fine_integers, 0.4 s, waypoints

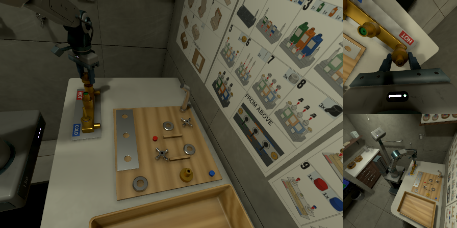R 358 277 975, 0 0 -100, -70 71 0, 45. Base. Camera 447 -379 1432, 33 63 -70, 94 -28 19
35819,27669,97547,-11881,29082,-38,4456,0,0,0

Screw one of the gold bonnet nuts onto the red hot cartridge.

35814,27584,95396,-11867,29075,-29,3856,-3,4,-2
